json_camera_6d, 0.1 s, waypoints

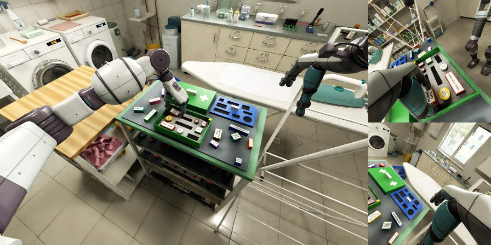R 348 -89 465, 0 64 77, 14 -76 64, 119, tips 21 -14 152, 30 130 154, 6 130 155. L -45 -58 729, -15 57 80, -90 -42 13, 26, tips 21 -25 153, 22 -90 155, 9 -55 82. Camera 576, 0 -64 -77
{"right": {"position": [0.348, -0.089, 0.465], "rotation": [-0.990, -0.107, 0.090, 0.140, -0.758, 0.637], "gripper": 0.119, "thumb": [0.021, -0.014, 0.152], "index": [0.030, 0.130, 0.154], "middle": [0.006, 0.130, 0.155]}, "left": {"position": [-0.045, -0.058, 0.729], "rotation": [-0.412, 0.702, -0.581, -0.898, -0.420, 0.129], "gripper": 0.026, "thumb": [0.021, -0.025, 0.153], "index": [0.022, -0.090, 0.155], "middle": [0.009, -0.055, 0.082]}}

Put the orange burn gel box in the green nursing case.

{"right": {"position": [0.348, -0.089, 0.466], "rotation": [-0.990, -0.107, 0.091, 0.140, -0.758, 0.636], "gripper": 0.119, "thumb": [0.021, -0.014, 0.152], "index": [0.030, 0.130, 0.154], "middle": [0.006, 0.130, 0.155]}, "left": {"position": [-0.050, -0.084, 0.715], "rotation": [-0.413, 0.708, -0.574, -0.899, -0.419, 0.130], "gripper": 0.035, "thumb": [0.022, -0.019, 0.153], "index": [0.021, -0.094, 0.155], "middle": [0.009, -0.054, 0.092]}}
